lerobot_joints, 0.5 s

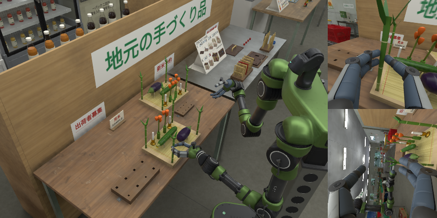R joints 76 7 103 138 -103 114, 346 -469 308, 75 66 -3, 10 -16 -98, 75, tips 0 -47 145, 12 45 147, -12 45 147. L joints -34 -10 110 56 -20 38, 548 -65 163, 98 -18 -7, -18 -98 2, 8, tips 0 12 145, 12 -12 147, -12 -13 146. Torso joints 593. Base. Camera 466 1050 1372, 10 -76 -64, -99 -16 3
{"right_j1.pos": 75.7, "right_j2.pos": 6.8, "right_j3.pos": 102.5, "right_j4.pos": 138.4, "right_j5.pos": -103.5, "right_j6.pos": 113.9, "right_grip.pos": 59, "right_thumb_x.pos": 0.0, "right_thumb_y.pos": -46.8, "right_thumb_z.pos": 145.1, "right_index_x.pos": 11.5, "right_index_y.pos": 45.2, "right_index_z.pos": 146.7, "right_middle_x.pos": -11.5, "right_middle_y.pos": 45.3, "right_middle_z.pos": 146.6, "left_j1.pos": -33.9, "left_j2.pos": -10.3, "left_j3.pos": 109.6, "left_j4.pos": 56.2, "left_j5.pos": -19.8, "left_j6.pos": 38.5, "left_grip.pos": 6, "left_thumb_x.pos": 0.0, "left_thumb_y.pos": 12.1, "left_thumb_z.pos": 145.3, "left_index_x.pos": 11.5, "left_index_y.pos": -12.0, "left_index_z.pos": 146.8, "left_middle_x.pos": -11.5, "left_middle_y.pos": -13.0, "left_middle_z.pos": 146.3, "t1.pos": 593.3, "forward.pos": 0.0, "left.pos": 0.0, "turn_left.pos": 0.0}

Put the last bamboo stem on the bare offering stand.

{"right_j1.pos": 75.7, "right_j2.pos": 6.8, "right_j3.pos": 102.5, "right_j4.pos": 138.5, "right_j5.pos": -103.4, "right_j6.pos": 114.0, "right_grip.pos": 60, "right_thumb_x.pos": 0.0, "right_thumb_y.pos": -47.1, "right_thumb_z.pos": 145.1, "right_index_x.pos": 11.5, "right_index_y.pos": 45.6, "right_index_z.pos": 146.7, "right_middle_x.pos": -11.5, "right_middle_y.pos": 45.7, "right_middle_z.pos": 146.6, "left_j1.pos": -33.8, "left_j2.pos": -10.4, "left_j3.pos": 108.3, "left_j4.pos": 59.7, "left_j5.pos": -19.2, "left_j6.pos": 34.8, "left_grip.pos": 5, "left_thumb_x.pos": 0.0, "left_thumb_y.pos": 12.7, "left_thumb_z.pos": 145.3, "left_index_x.pos": 11.5, "left_index_y.pos": -12.6, "left_index_z.pos": 146.8, "left_middle_x.pos": -11.5, "left_middle_y.pos": -13.4, "left_middle_z.pos": 146.1, "t1.pos": 593.2, "forward.pos": 0.0, "left.pos": 0.1, "turn_left.pos": 0.0}
